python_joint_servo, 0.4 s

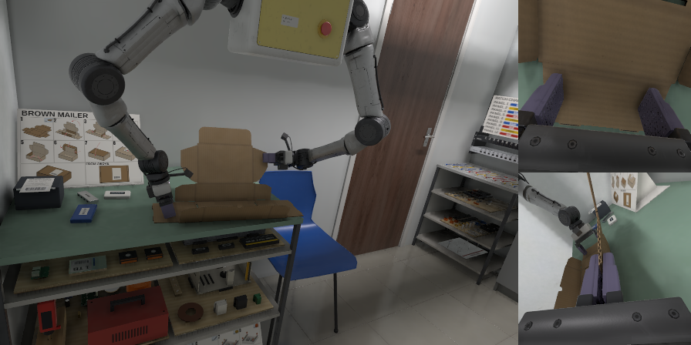R joints -19 23 -22 86 119 -61 -99, 233 -106 991, 18 98 -4, 89 -18 -41, 2. L joints -11 48 -55 89 44 -33 -62, 138 294 840, -2 -30 -95, -100 8 0, 94. Torso joints 669. Base. Camera -872 464 1332, 85 -42 -31, -40 -91 13
right.servo_j([-0.338, 0.394, -0.384, 1.505, 2.079, -1.070, -1.727])
right.gripper.move(0.002)
left.servo_j([-0.198, 0.841, -0.966, 1.554, 0.776, -0.571, -1.077])
left.gripper.move(0.094)
torso.move(0.669)
base.move(0.000, 0.000, 0.000)

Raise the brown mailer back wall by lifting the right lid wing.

right.servo_j([-0.279, 0.398, -0.405, 1.478, 2.061, -0.995, -1.522])
right.gripper.move(0.026)
left.servo_j([-0.190, 0.819, -0.972, 1.510, 0.799, -0.544, -1.093])
torso.move(0.668)
